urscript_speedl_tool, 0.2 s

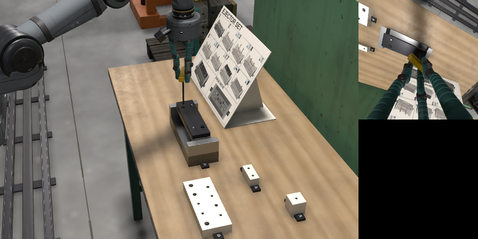R -1 751 1352, 0 100 0, -99 0 15, 27. Base. Camera 966, -1 56 83, 100 2 0

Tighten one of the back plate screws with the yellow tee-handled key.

speedl(in_tool([-0.008, 0.009, -0.001, -0.01, 0.03, -2.14]), a=5)
rq_move(255)
set_base([0.000, 0.000, 0.00])
